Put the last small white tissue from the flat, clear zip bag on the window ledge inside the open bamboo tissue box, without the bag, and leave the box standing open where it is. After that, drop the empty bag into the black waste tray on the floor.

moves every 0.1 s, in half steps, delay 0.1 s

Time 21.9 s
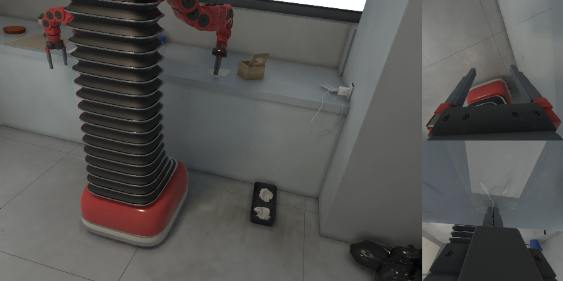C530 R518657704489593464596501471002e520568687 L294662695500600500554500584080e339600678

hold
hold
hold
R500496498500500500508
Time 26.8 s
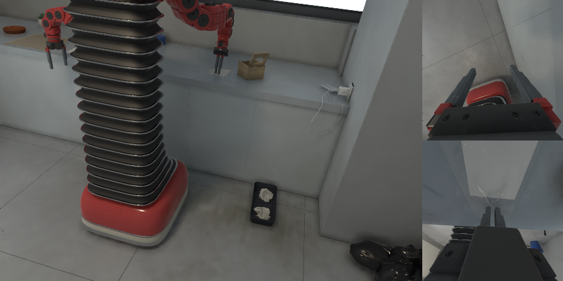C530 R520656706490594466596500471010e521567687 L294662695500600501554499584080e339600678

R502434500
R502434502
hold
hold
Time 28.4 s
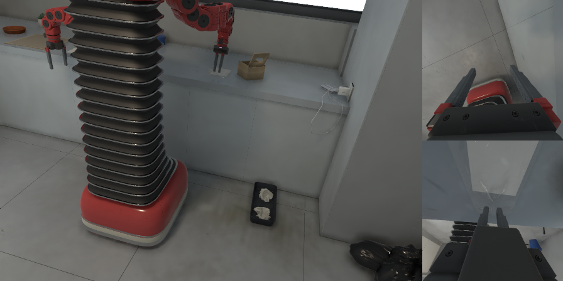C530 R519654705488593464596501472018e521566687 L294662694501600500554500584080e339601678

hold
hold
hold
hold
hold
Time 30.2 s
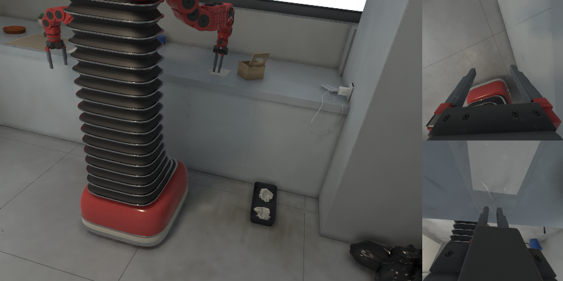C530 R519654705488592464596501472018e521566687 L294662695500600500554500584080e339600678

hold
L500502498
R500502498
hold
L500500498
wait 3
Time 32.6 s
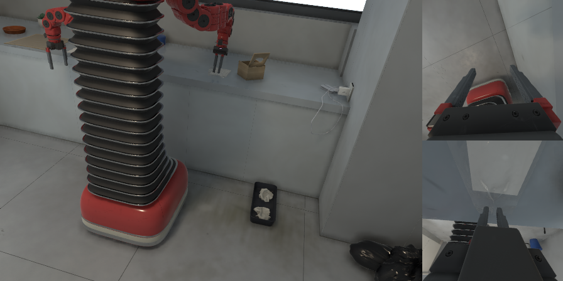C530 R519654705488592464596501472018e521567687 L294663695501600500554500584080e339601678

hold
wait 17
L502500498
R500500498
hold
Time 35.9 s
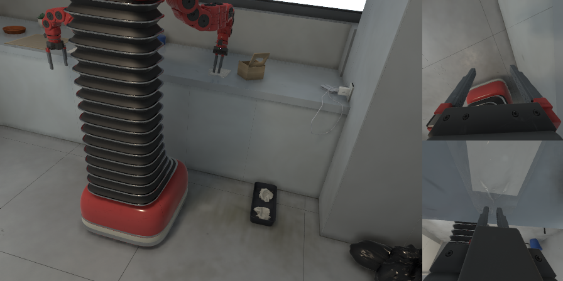C530 R519655705488592464596501472018e521567687 L294663695501600500554500584080e339601678

R500506498
R500506498
R500506498
hold
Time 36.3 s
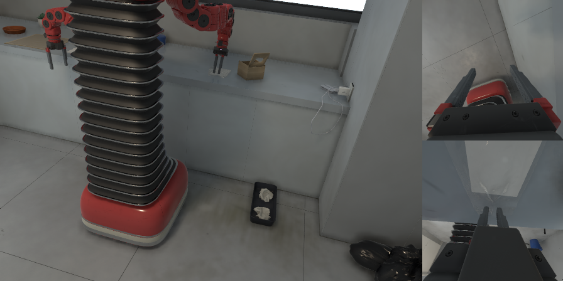C530 R519656705488592464596501471018e521567687 L294663695500600500554500584080e339601678

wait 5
R498500500
hold
hold
R498498500500500500488
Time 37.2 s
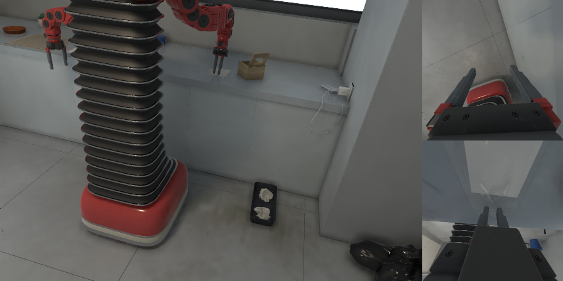C530 R519656705488592464596501471018e521568687 L294663695500600500554500584080e339601678

hold
hold
hold
hold
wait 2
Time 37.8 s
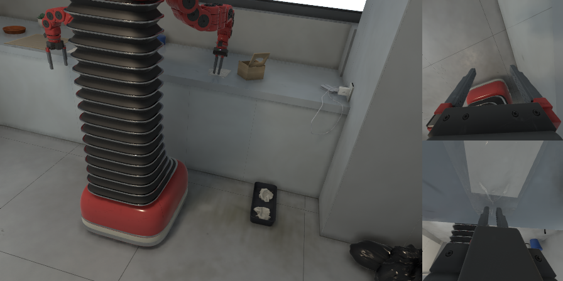C530 R519656705488592463596501471015e521568688 L294663695500600500554500584080e339601678

hold
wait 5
R500498500
hold
hold
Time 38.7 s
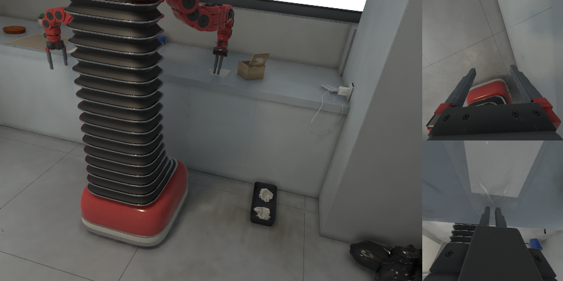C530 R519656705488592463596501471011e521568688 L294663695500600500554500584080e339601678

hold
hold
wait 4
R502498502
hold
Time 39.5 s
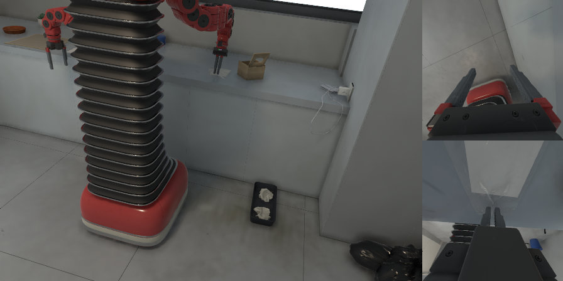C530 R519656705488592463596501471008e521568688 L294663695501600500554500584080e339601678

R502498502500500500497
hold
R502500502
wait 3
R502498502
hold
R502496502
R502492502
R502490502
R502486502502500500506
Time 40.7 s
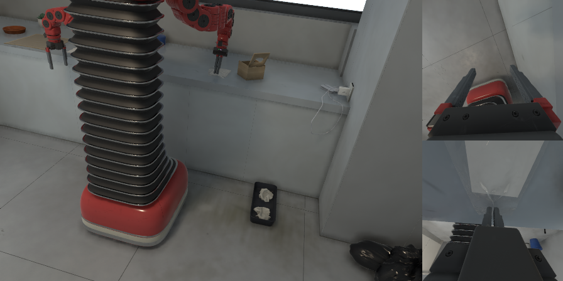C530 R519656705488592463596501471004e521568688 L294663695501600500554500584080e339601678

R502482502
R502478502
R502474502
R502470502
R502464502
R502460502
R502456502
R502450502
R504446502
R504444504
R504444504
R504444504
hold
hold
R500498500500500500500
hold
R502500500
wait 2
R502500500500500500521
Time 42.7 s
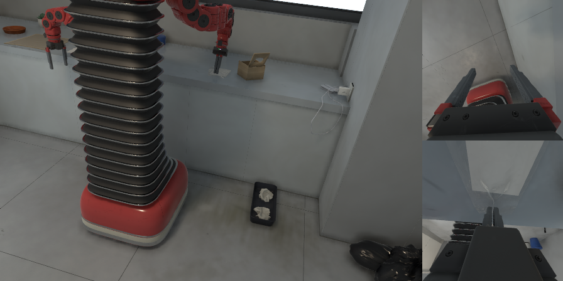C530 R519655704487592462596501471003e521567688 L294662695501600500554500584080e339600678

hold
hold
hold
hold
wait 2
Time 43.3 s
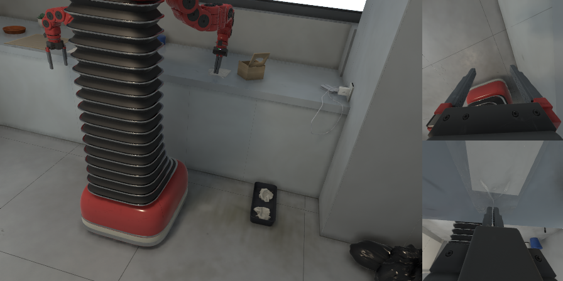C530 R519655704487592462596501471004e521567688 L294662695501600500554500584080e339600678

hold
hold
hold
R500502502
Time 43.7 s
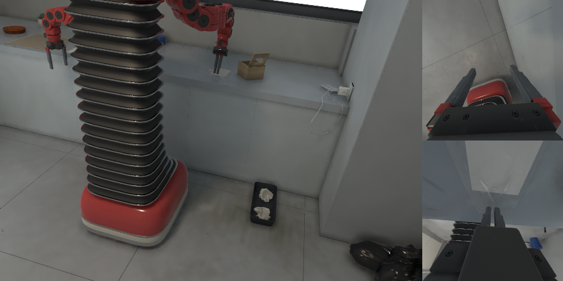C530 R519655704487592462596501471009e521567688 L294662695500600500554500584080e339600678

hold
hold
hold
hold
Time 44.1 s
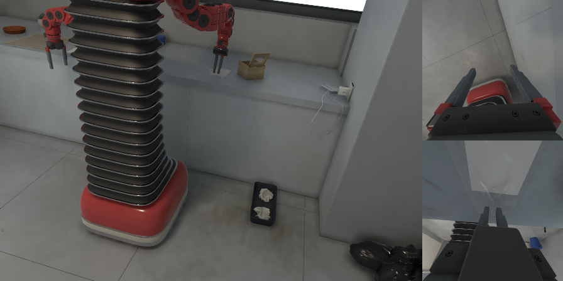C530 R519655704487592462596501471017e521567688 L294662695500600500554500584080e339600678

hold
hold
hold
hold
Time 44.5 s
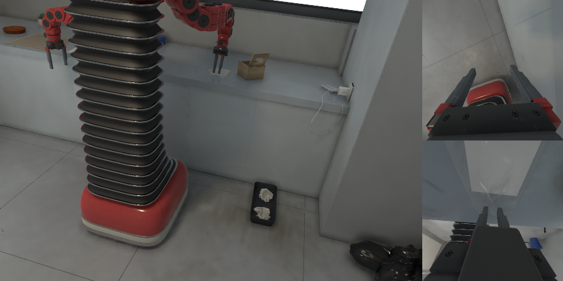C530 R519655705488592463596501471022e521567688 L294662695500600500554500584080e339600678

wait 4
R495502494
R493504493 L502500496
R493504491
R493504491
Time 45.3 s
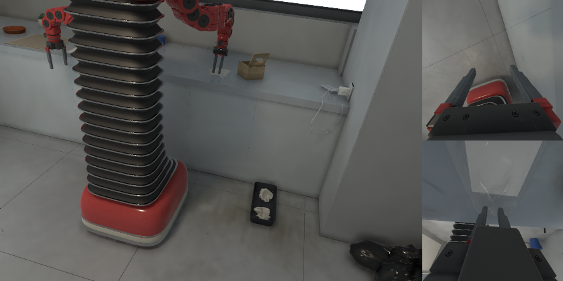C530 R519656705488592463596501471024e520567688 L294662695500600500554500584080e339600678

hold
L500500498
hold
hold
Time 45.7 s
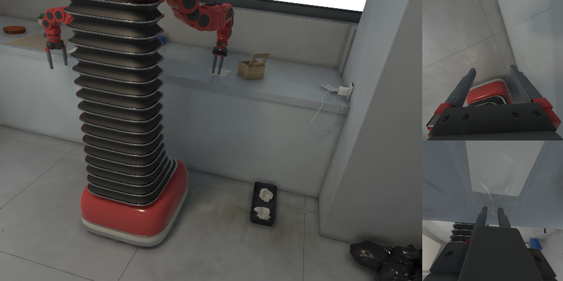C530 R518656704488592463596501471024e520567688 L294662695500600500554500584080e339600678

R500500496
hold
R500502498
R500504498
hold
R500506498
hold
R500508498
hold
R500510498
hold
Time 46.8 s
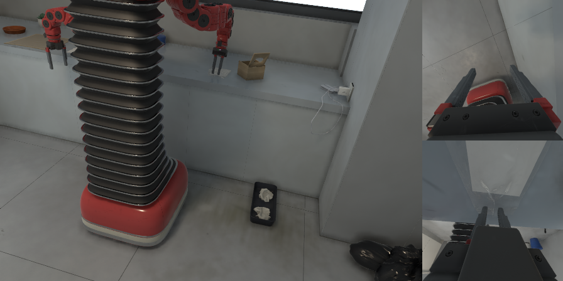C530 R518657704487592463596501471024e520568688 L294663695500600500554500584080e339600678

hold
R500508496
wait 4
R501508494
hold
R501508492
hold
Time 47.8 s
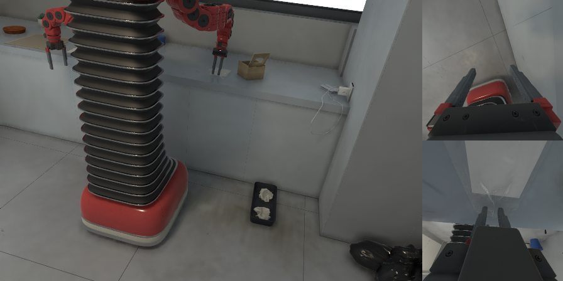C530 R518657704487592463596502471024e520568688 L294663695500600500554500584080e339601678

hold
hold
R501508492
hold
hold
hold
R501510492
hold
hold
hold
R501510490498498498500
hold
R501512490
hold
R499512490
hold
hold
R499514490500498498500
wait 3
R499514490
hold
R499516490
hold
hold
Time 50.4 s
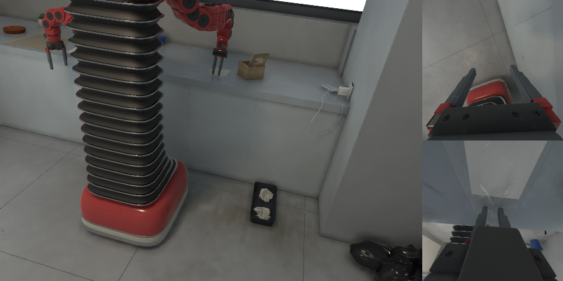C530 R519658705488593464596501471024e520568688 L294663695501600500554499584080e339601678

hold
R499516488
R499518488
hold
hold
R499516488498498498516
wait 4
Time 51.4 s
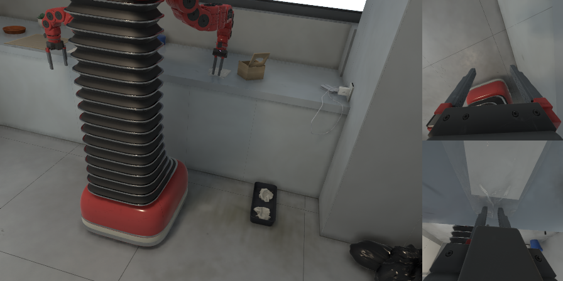C530 R519658705488593464596501471025e520568688 L295663695501600500554499584080e339601678

hold
hold
hold
hold
R497514488498498498500
hold
hold
hold
hold
hold
hold
hold
R497512486
hold
hold
R497512486
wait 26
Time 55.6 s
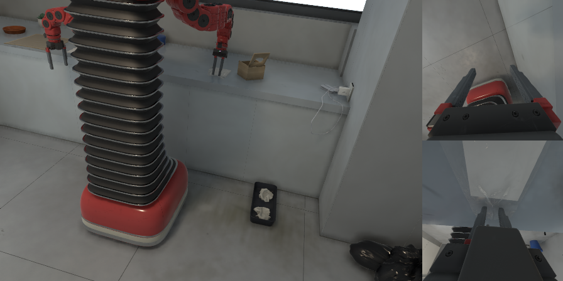C530 R519659705489593465596500472028e520568688 L295662695501600500554499584080e339600678

hold
hold
L498498500
hold
hold
hold
hold
hold
hold
hold
hold
hold
hold
hold
hold
hold
hold
hold
hold
hold
hold
hold
hold
hold
R493508485496498500536
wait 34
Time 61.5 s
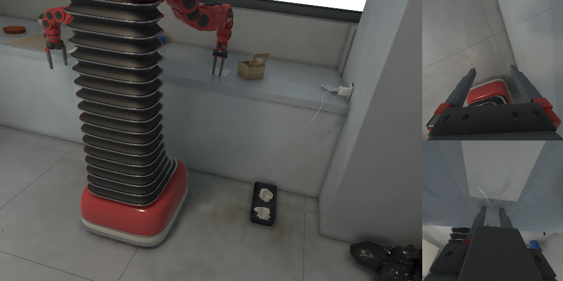C530 R520659705490593465596500472031e520568688 L294662695500600500554500584080e339600678

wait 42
R491504487
R493504489496500502500
R497504492498500502500
R501504494
hold
hold
hold
hold
hold
hold
hold
hold
R501504494500500500500
hold
hold
hold
hold
hold
hold
hold
hold
hold
hold
hold
hold
hold
hold
hold
hold
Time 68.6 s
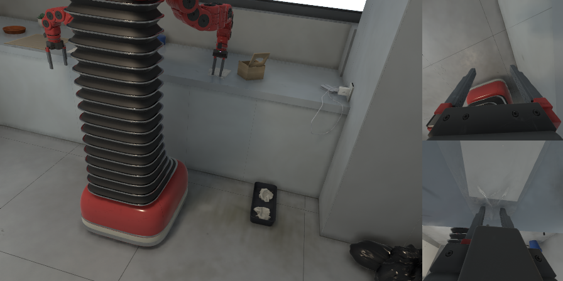C530 R520659705490593465596500472036e520568688 L294662695500600500554500584080e339600678

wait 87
R502500496
R502498496
hold
R502496496
hold
R502494496
hold
R502492496
hold
R502490496
hold
R502488496
hold
R502486496500500500490
R502486496500500500490
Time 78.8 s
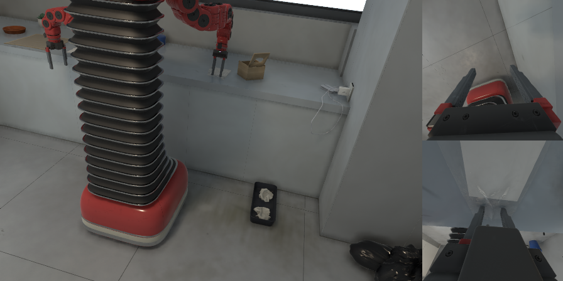C530 R520659705490593465596500472037e520568688 L294662695500600500554500584080e339600678

R502484496500500500490
hold
R502482496
hold
R502480496
hold
R502478498
hold
hold
R502478498
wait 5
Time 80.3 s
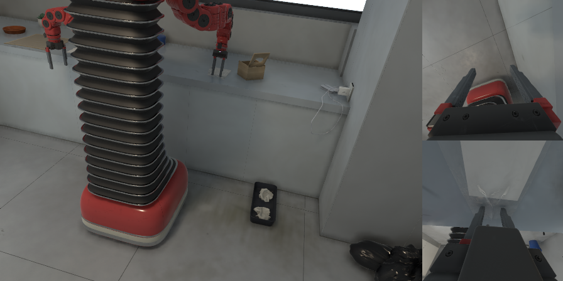C530 R520659704490593465596500472036e520568688 L294662695500600500554500584080e339600678

hold
hold
hold
hold
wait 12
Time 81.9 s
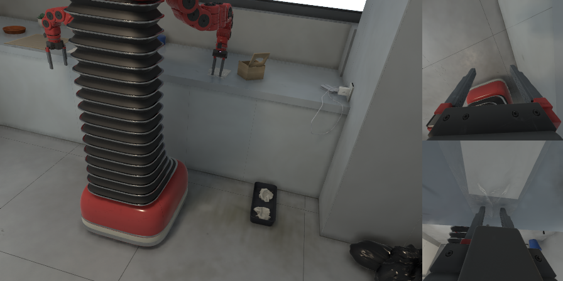C530 R519659703490593464596499472034e520568688 L294662695500600500554500584080e339600678

hold
R505482506502502500510
R505482508502502500503
hold
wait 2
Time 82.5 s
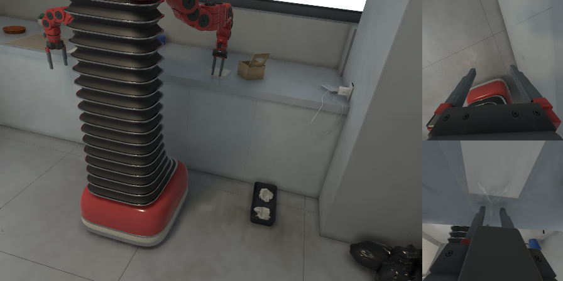C530 R519658703490592463596499472034e520567688 L294662695501600500554500584080e339600678

hold
hold
R505486510
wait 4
R507490511506500499500
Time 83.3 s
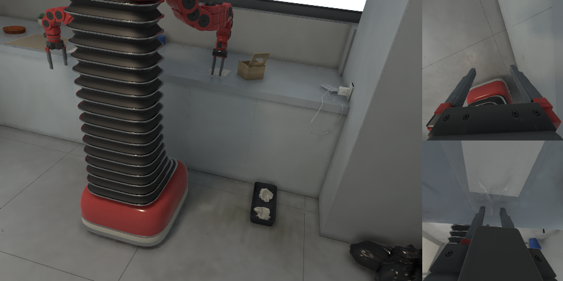C530 R519658703490592463596499472035e520567687 L294662695501600500554500584080e339600678

hold
hold
L500500500
hold
R507492509
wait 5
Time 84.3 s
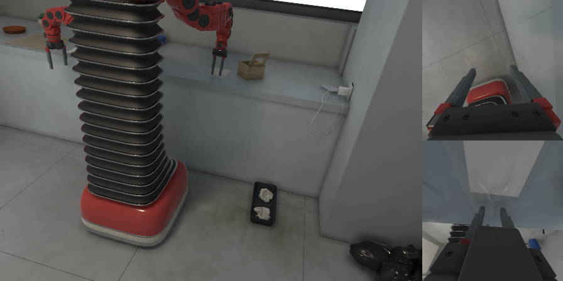C530 R519657704490593464596500472036e520567687 L294662695501600500554500584080e339600678

hold
R506494503502502500500
hold
hold
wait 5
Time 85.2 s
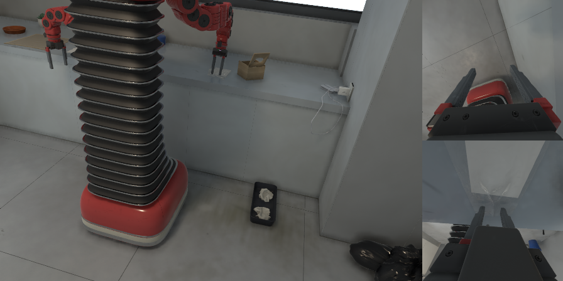C530 R519657704490593465596500473036e520566687 L294662695500600500554500584080e339600678

hold
hold
hold
hold
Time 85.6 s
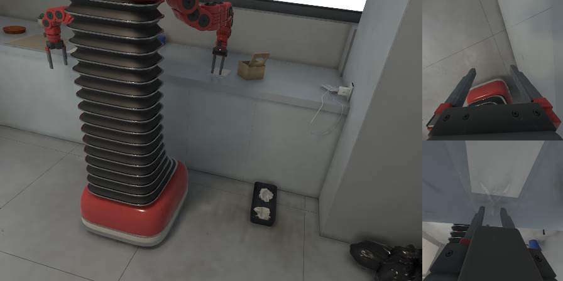C530 R519656705489593465596500472037e520566687 L294662695500600500554500584080e339600678

hold
hold
R496502496500500500500 L502498496500500500500
R498494504 L498492498
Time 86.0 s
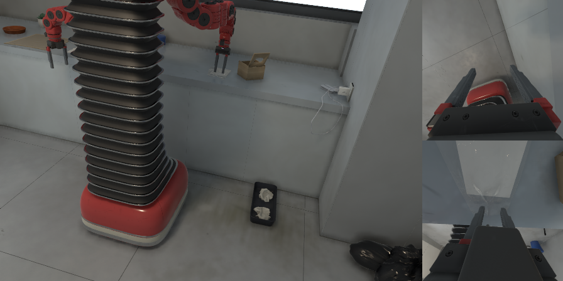C530 R523655706490594467595499470037e522564687 L295662696500600501554500584080e340600679

hold
R487504493498498502500 L497498494
R493502493
hold
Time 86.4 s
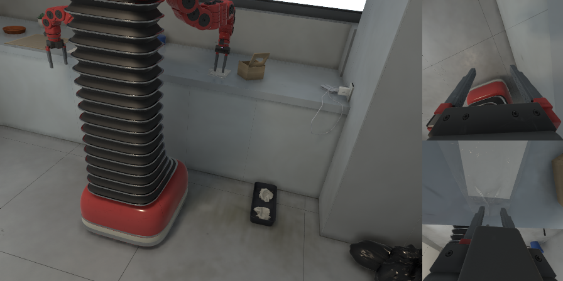C530 R523654707491594468595499470037e521564687 L294661696500600501554499584080e339600679

R493498491498498502500
R489498485496496502500
R482498484494496505500
R480498484494496505500
